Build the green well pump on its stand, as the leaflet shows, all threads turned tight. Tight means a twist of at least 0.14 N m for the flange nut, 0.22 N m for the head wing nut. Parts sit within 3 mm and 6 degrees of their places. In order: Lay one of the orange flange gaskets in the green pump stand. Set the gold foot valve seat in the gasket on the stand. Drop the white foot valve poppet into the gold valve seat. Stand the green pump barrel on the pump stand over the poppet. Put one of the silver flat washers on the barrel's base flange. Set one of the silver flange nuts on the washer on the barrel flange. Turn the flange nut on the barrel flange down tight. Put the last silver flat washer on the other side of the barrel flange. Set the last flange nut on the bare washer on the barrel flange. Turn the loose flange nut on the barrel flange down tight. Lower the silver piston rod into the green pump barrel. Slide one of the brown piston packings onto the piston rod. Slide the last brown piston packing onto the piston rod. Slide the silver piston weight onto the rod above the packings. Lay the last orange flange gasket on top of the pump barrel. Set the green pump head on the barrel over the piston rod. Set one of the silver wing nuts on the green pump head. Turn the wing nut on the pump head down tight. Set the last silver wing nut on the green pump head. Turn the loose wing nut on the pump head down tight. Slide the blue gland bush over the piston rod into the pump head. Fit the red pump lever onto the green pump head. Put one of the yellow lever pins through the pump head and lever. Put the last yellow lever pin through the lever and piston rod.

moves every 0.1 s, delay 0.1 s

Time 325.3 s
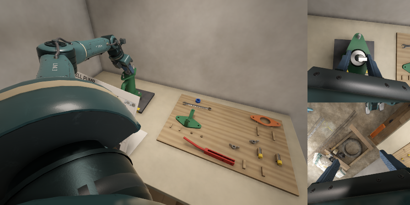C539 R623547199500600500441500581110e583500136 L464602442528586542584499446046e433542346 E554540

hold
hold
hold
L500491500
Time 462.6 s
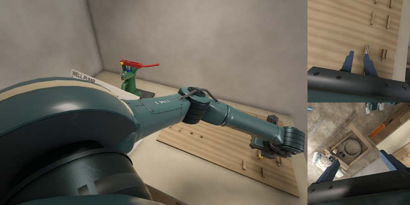C539 R622547199501600500441500581110e583500136 L610636335522587544590499457028e527567321 E554540

L508508496
hold
hold
hold
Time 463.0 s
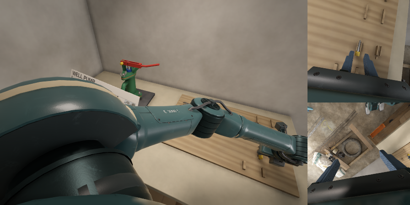C539 R622547199500600500441500581110e583500136 L613638334522587544590499457028e529568317 E554540

L500510501500502500500
L501519502
L500523502
L500519501501501500500
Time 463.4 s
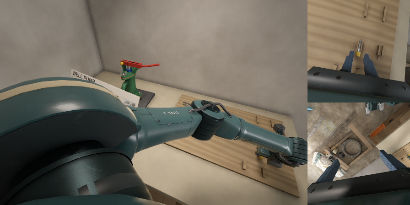C539 R622547199500600500441500581110e583500136 L613643334523587544590499456028e530570314 E554540

L500511500
L500504500500500500500
L500500500
L500500499500500500472
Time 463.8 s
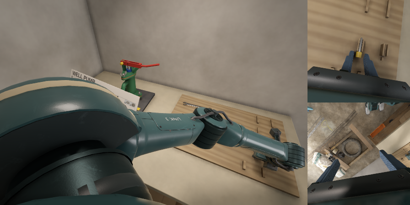C539 R622547199500600500441500581110e583500136 L613648334523587544589499455028e531572312 E554540

hold
hold
hold
hold
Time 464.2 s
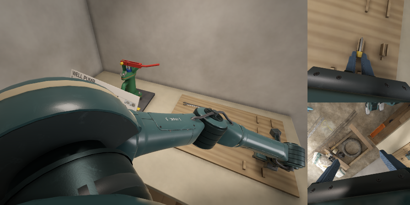C539 R622547199500600500441500581110e583500136 L613648334523587544589499455014e531572312 E554540

hold
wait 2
L500487500
L498475502
L484470510
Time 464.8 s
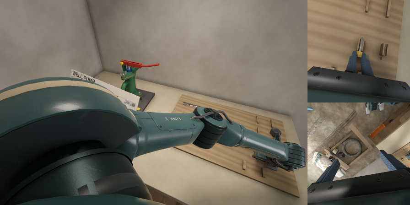C539 R622547199500600500441500581110e583500136 L613644334523587544589499455014e529570316 E554540

L468473518
L453477526500499500500e457484554
L447481529
L443483531
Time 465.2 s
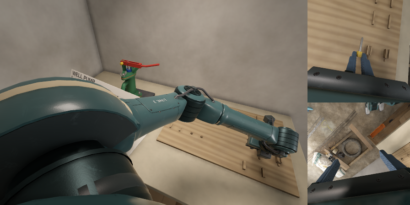C539 R623547199500600500441500581110e583500135 L599633342524586545589499455014e513564337 E554540

L442483531499499501500
L443482531
L444482531
L442482532500499500500
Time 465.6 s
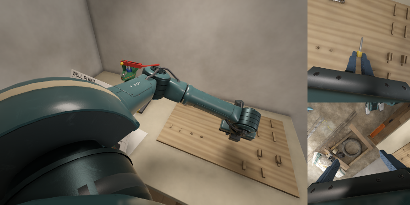C539 R622547199500600500441500581110e583500136 L575626355523587544590499456014e489558350 E554540

L443483531
L444483531500499500500e442482508
L444483531500499501500e442481503
L444483531500499501500e442482498
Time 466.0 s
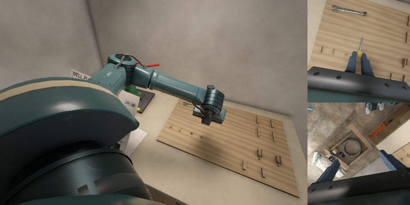C539 R622547199500600500441500581110e583500135 L551619367523586545590498457014e464551354 E554540

L443482531e442482493
L444482531500499500500e444483488
L444482531e448484484
L445483530500499500500
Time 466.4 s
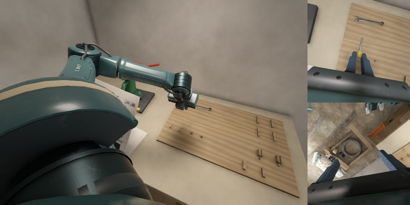C539 R623547199500600500441500581110e583500136 L527611380522586545591499458014e440543349 E554540

L444483530
L444483530500499500500
L444482531
L444482531500499501500
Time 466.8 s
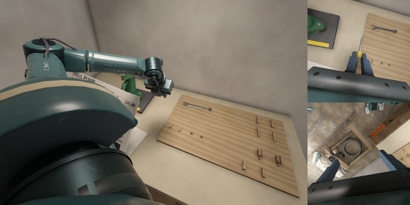C539 R623547199500600500441500581110e583500136 L504603393522586545591499459014e422538338 E554540

L444482531500499501500
L444483530e478496480
L444482531500499500500e482499482
L444482531
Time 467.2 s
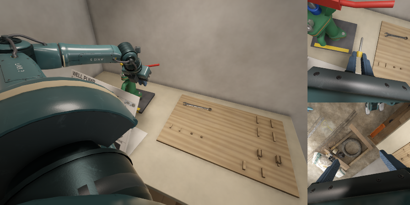C539 R622547199500600500441500581110e583500136 L480596406521587546592499460014e413536330 E554540

L445483530
L453486529
L463491529
L483499526
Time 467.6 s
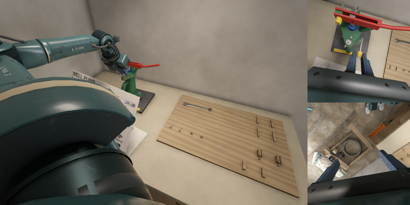C539 R623547199500600500441500581110e583500136 L459589418521586546592499460014e411536328 E554540

L500506521
L507506512
hold
L500500500
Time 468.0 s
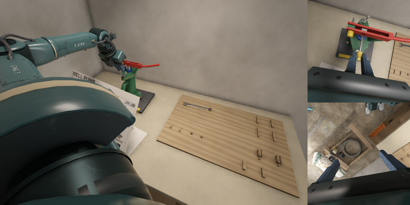C539 R622547199500600500441500581110e583500135 L457591425521587546592499460014e414536332 E554540

hold
hold
L501501502
L502500504
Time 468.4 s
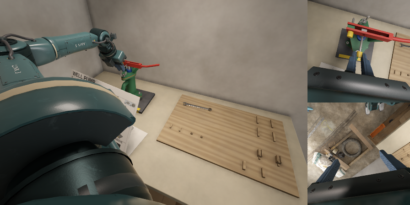C539 R622547199500600500441500581110e583500136 L457591425521586546592499460014e415536332 E554540

L503500505
L502500505
L502500504
L502500504
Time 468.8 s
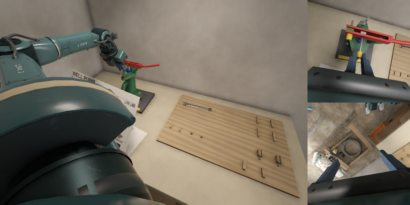C539 R622547199500600500441500581110e583500136 L458591427521586546592499460014e416537334 E554540

L503500505
L502500506
L502500506
L502500505
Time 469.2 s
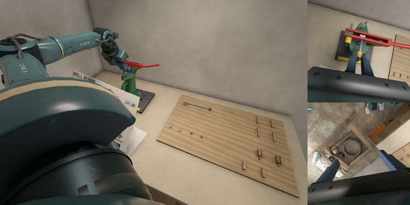C539 R622547199500600500441500581110e583500136 L459591430521587546592499460014e418537335 E554540

L503500505
L502500505
L503500505
L502500505
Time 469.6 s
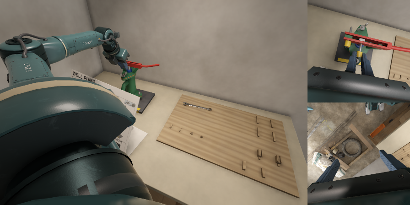C539 R622547199500600500441500581110e583500136 L460591432521586546592499460014e420538337 E554540

L503500506
L502500506
L503500506
L503500505
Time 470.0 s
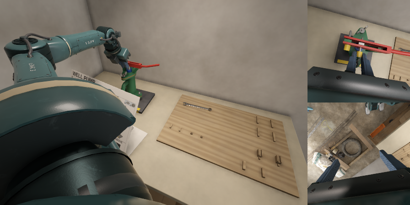C539 R622547199500600500441500581110e583500136 L461591434521586546592499460014e423538339 E554540

L502500505
L502500504
hold
hold
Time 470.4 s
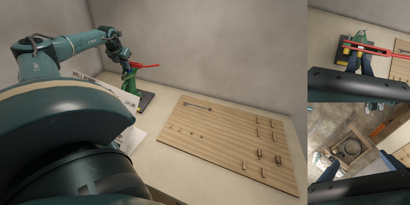C539 R622547199500600500441500581110e583500136 L462591436521586546592499460014e424538340 E554540

L500500500500500500510
L500500500500500500507
hold
hold
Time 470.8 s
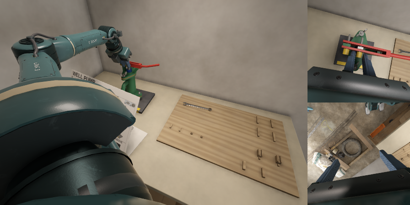C539 R622547199500600500441500581110e583500136 L462591436521586546592499460021e424538340 E554540

hold
hold
L497490495
L496480491500498500500
L499473493501492500500
